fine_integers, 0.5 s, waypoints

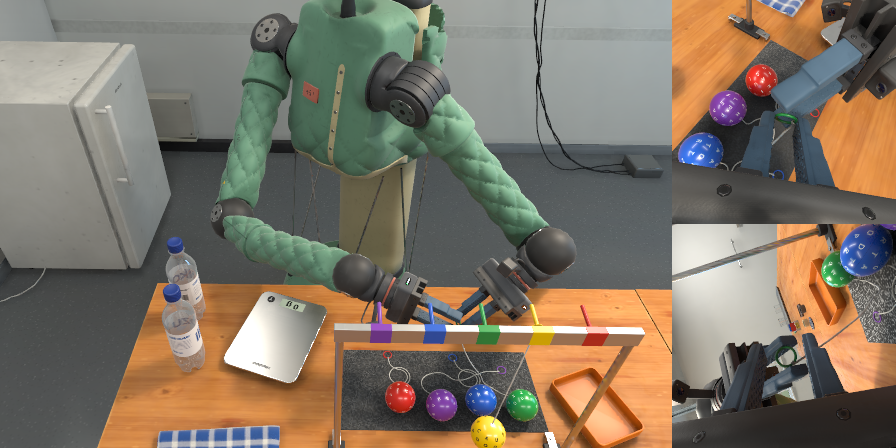R 482 624 173, -27 94 -18, -1 -19 -98, 34. L 462 637 171, 66 -38 -64, -50 -87 1, 19. Camera 1118 856 962, -59 -48 -65, -64 76 1
48175,62355,17304,-17523,-1888,2501,3421,46152,63658,17099,25733,-6836,11964,1889

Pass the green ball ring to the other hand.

48837,61577,17504,-17550,-1944,2484,3397,46170,63645,17099,25682,-6967,12030,1547
